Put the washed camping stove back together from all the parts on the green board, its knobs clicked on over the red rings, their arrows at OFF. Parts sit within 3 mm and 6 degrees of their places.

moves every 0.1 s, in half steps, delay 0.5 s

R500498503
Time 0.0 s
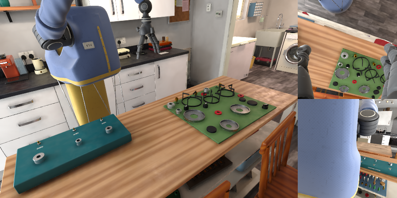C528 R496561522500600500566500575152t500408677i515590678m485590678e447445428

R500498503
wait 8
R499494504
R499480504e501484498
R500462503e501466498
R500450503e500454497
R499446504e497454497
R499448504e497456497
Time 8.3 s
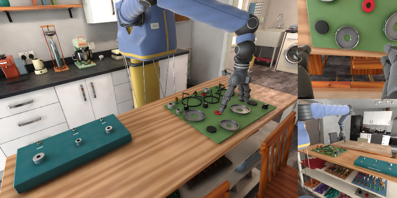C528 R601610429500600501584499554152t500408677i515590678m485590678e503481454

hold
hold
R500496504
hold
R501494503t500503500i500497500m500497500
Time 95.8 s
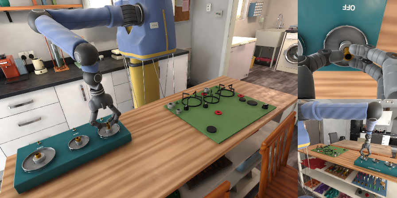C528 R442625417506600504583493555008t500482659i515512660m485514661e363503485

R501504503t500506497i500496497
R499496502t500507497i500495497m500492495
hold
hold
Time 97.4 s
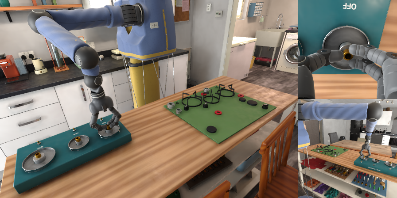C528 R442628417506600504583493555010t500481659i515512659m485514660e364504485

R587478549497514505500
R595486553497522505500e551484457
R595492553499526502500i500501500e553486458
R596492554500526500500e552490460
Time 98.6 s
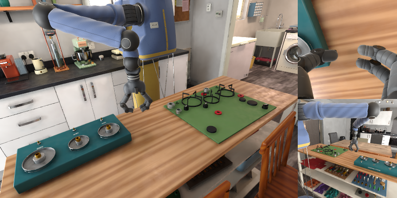C528 R481618438499600499596501527037t500470659i515529660m485529660e384497469

R595504553500526500500
R593512552500526500500e588512468
R591518551499526497500e590514473
R587530549499524497500e592520477
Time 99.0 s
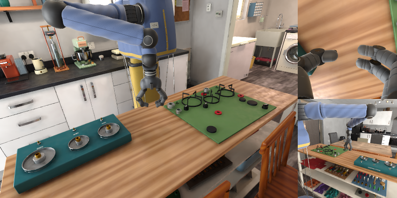C528 R501618449499600500600501508037t500470658i515529660m485529660e401497459

R577546547500522500500
R560556537500516500500
R536556523
R513546510
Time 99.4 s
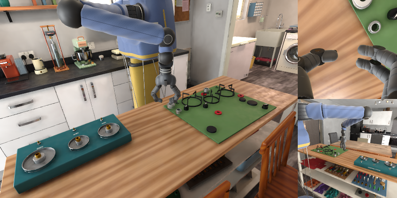C528 R522620460499600500599501487037t500470658i515529660m485529660e422497451

R503532503499500497500
R500518504
hold
hold
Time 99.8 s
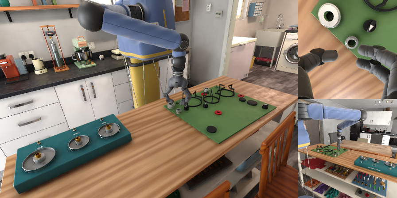C528 R538629469499600500596501472037t500470658i515529660m485529660e442503446

hold
R502502501t500505500i500495500m500495500
R503508499
R502510501i500495500m500495500
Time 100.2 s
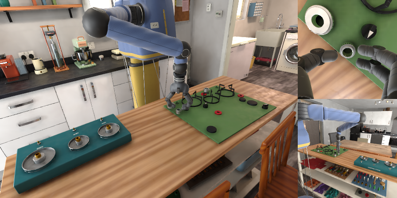C528 R540638471500600500596500471037t500470658i515529660m485529660e445509446

R502508501t500503500i500495500m500495500
R501504503i500495500m500495500e500500500
R501502503t500502500i500495500m500495500
R501498503t500503500i500495500m500495500
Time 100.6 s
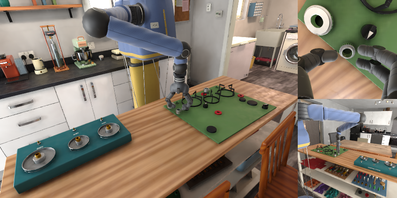C528 R540638470500600500596500471032t500472658i515527660m485527660e445509446

Rt500504500i500495500m500495500
Rt500504500i500495500m500495500
Rt500500499i500499500m500499499
Rt500502498i500498498m500497498
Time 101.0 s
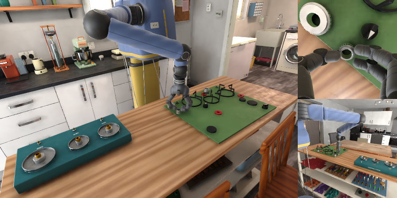C528 R540640470500600500596500471023t500476658i515521660m485522660e446510446

Rt500505497i500497498m500495497
Rt500507497i500496498m500495497
Ri500496498
R501494503t500508497i500495498m500493497
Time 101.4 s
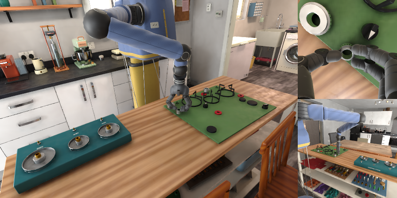C528 R540640470500600500596500471018t500477659i515517661m485518661e446510446

R501480503
R499462502
R492436498
R480418491e460454506
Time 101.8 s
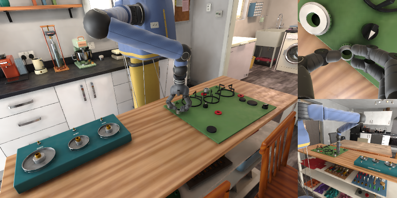C528 R540640470500600500596500471018t500477659i515517660m485518661e446510446

R459414479502496501500e438446511
R438424467501492503500
R422438459501490503500
R414456453501488503500
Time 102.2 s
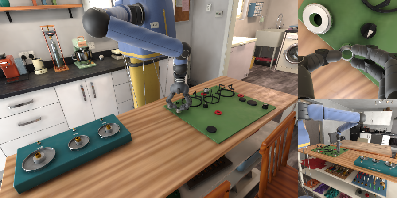C528 R540637470500600500596500471018t500477659i515517660m485518661e445508446

R408470451501488503500e400488531
R406480450499488502500e400492535
R405488449499488502500e405502538
R405492449499488502500e409506539
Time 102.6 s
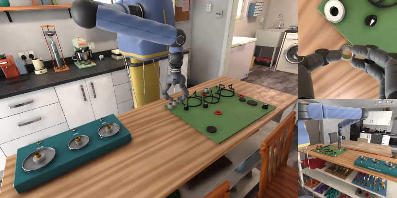C528 R532620465500600500597500474018t500477659i515517660m485518661e432497448

R405496447499488502500e415506540
R405498449499488502500e421506541
R405498449499488502500
R405496449499488502500
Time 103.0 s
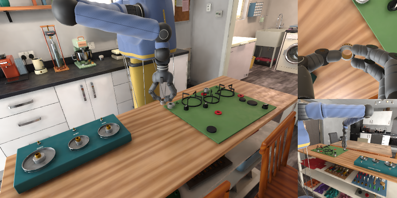C528 R512614454499600500599501483018t500477659i515517660m485518661e411494455

R405496449498488504500
R405496449498488504500
R405496449499488502500e449508538
R405496449499488502500e452506537
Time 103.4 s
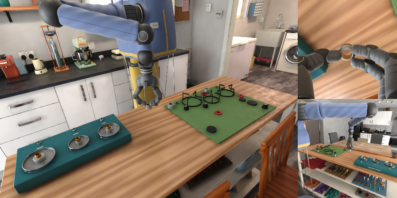C528 R492613442499600500600501492018t500477659i515517660m485518661e392495464

R405496449497488501500e460510534
R405496449496488503500
R405496449498488504500
R405498449499488502500
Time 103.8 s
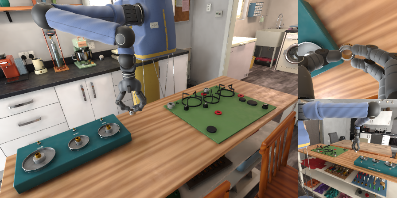C528 R471613431498600500600502501018t500477659i515517660m485518661e378498473

R405498447497488501500
R405500449496488503500
R406502450498490504500
R408506451499492502500
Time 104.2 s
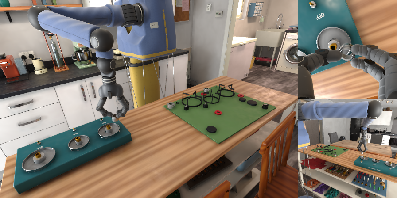C528 R448613417497600499599503512018t500477659i515517660m485518661e366500482

R425510458e497498505
R445514470497498501500
R472514485
R490516498
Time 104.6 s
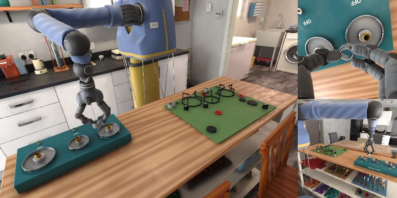C528 R429613407497600499598503520018t500477659i515517660m485518661e362502487

R501510503
hold
hold
hold
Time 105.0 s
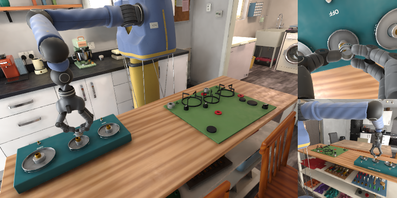C528 R413616397497600499597503523018t500477660i515517660m485518661e360503488

hold
R499496502
R498500504
R500504504
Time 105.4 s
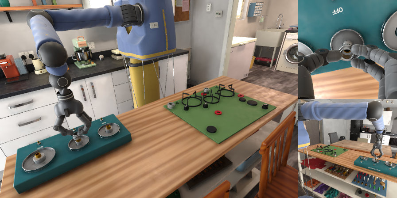C528 R411619397496600498597504523018t500477660i515517660m485518661e360503488

R500508504
R501508503
R501508503
R503508504
R500508504
